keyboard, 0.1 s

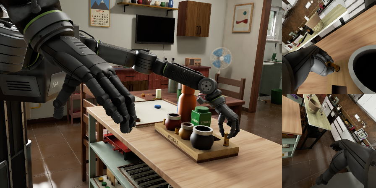R -64 113 335, 2 100 1, 96 -2 -30, 81, tips 13 -17 100, 18 95 101, 3 95 102, -10 96 99, -24 93 82. L 344 344 892, 1 100 -4, -77 3 64, 11, tips 12 -25 104, 19 -48 106, 5 -51 105, -9 -36 47, -18 -35 42. Base. Camera 426, 1 21 98, 100 -4 0

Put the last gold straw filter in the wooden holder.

L> f2 x11
